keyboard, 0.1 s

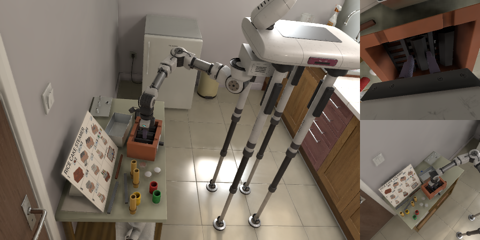R -66 1024 1130, 0 100 2, 11 -2 99, 33. Base. Camera 1113, 8 62 78, 99 -12 0

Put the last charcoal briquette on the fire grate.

> r4
